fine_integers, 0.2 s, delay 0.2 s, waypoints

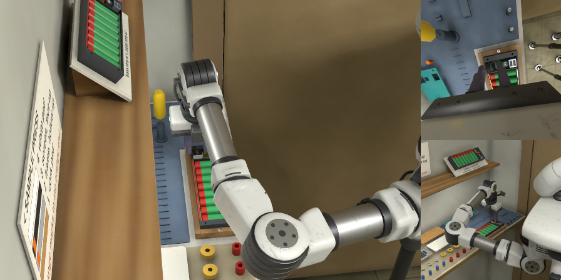R 599 -346 47, -4 -19 -98, -98 21 0, 26. Camera 899 635 1021, -23 -69 -68, -95 32 0
59889,-34592,4701,18765,-23165,1866,2606

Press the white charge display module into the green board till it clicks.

59913,-34584,4725,19766,-24428,6,6
